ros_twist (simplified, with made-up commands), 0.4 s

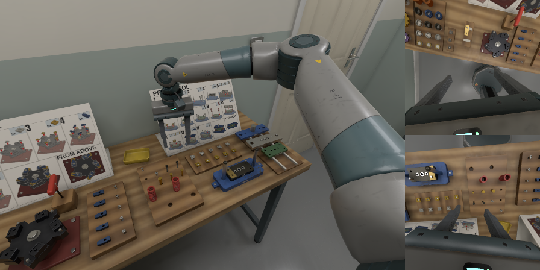R 664 -157 980, 0 0 -100, 13 99 0, 72. L 391 402 1125, 0 0 -100, 41 -91 0, 128. Base. Camera 135 -33 1422, 73 -31 -61, -39 -92 0

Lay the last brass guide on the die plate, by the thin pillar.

right_twist: {linear: {x: 0.000, y: -0.001, z: 0.000}, angular: {x: 0.00, y: 0.00, z: 0.00}}
right_gripper: {position: 0.072}
left_twist: {linear: {x: 0.001, y: -0.001, z: 0.000}, angular: {x: 0.00, y: 0.00, z: 0.00}}
left_gripper: {position: 0.128}
cmd_vel: {linear: {x: 0.000, y: 0.000}, angular: {z: 0.192}}
